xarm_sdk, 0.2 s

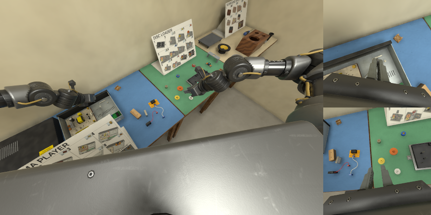R 489 -233 175, 47 33 -82, 58 -82 0, 22. L 568 365 116, 56 -6 -83, -10 -100 0, 5. Base. Camera 115 -10 700, 47 -8 -88, -17 -99 0
right.set_servo_cartesian([488.8, -232.6, 174.6, 179.9, -35.1, 35.2])
right.set_gripper_position(172)
left.set_servo_cartesian([568.1, 364.6, 115.8, 179.9, -34.2, -5.5])
left.set_gripper_position(39)
base.move(0.0, 0.0, 0.0)

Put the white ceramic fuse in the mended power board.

right.set_servo_cartesian([488.8, -233.0, 174.8, 179.8, -35.2, 35.2])
left.set_servo_cartesian([524.1, 397.4, 112.6, 179.9, -34.7, -22.0])
left.set_gripper_position(2)
